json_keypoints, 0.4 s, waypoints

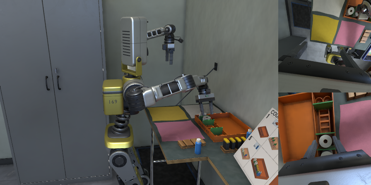R 514 30 91, 8 -39 -92, -98 -18 -1, 52. L 310 258 388, 0 0 -100, 0 -100 0, 110. Base. Camera -30 -1273 674, 8 95 -31, 100 -9 -1
{"right": {"points": [504.8, 76.4, 201.2, 549.8, 36.6, 91.2, 478.8, 23.6, 90.5]}, "left": {"points": [310.4, 258.3, 507.6, 310.4, 193.3, 387.6, 310.4, 323.3, 387.6]}, "base": [0.0, 0.0, 0.000]}

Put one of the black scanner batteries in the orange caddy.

{"right": {"points": [528.2, 6.3, 229.7, 566.6, -25.0, 115.9, 504.1, -34.5, 115.0]}, "left": {"points": [310.4, 258.0, 507.7, 310.4, 193.0, 387.7, 310.4, 323.0, 387.7]}, "base": [0.0, -0.1, 0.000]}
